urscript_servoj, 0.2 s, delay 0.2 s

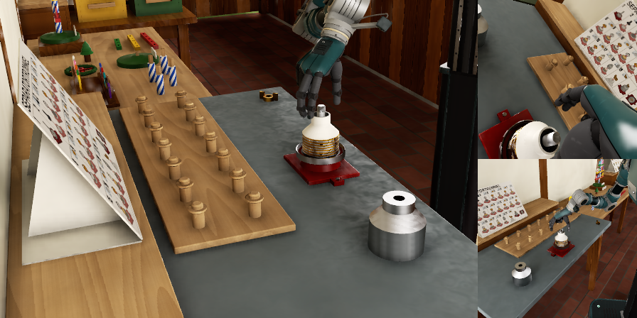R joints 12 32 -38 127 6 -88 47, 439 -92 151, 1 -1 -100, 100 -1 1, 89, tips 16 -5 125, 24 99 125, 7 99 126, -10 41 65, -22 39 59. Torso joints 825. Base. Camera 1467 656 615, -65 -63 -42, -68 73 -4
servoj([0.2060, 0.5555, -0.6563, 2.2169, 0.1009, -1.5290, 0.8217])
rq_move(18)
set_thumb([0.016, -0.005, 0.125])
set_index([0.024, 0.099, 0.125])
set_middle([0.007, 0.099, 0.126])
set_ring([-0.010, 0.041, 0.065])
set_little([-0.022, 0.039, 0.059])
set_torso([0.825])
set_base([0.000, 0.000, 0.0000])

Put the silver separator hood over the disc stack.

servoj([0.4001, 0.3577, -0.7451, 2.0602, 0.1110, -1.6011, 0.7442])
rq_move(17)
set_thumb([0.015, -0.005, 0.125])
set_index([0.024, 0.098, 0.126])
set_ring([-0.010, 0.040, 0.066])
set_little([-0.021, 0.039, 0.059])
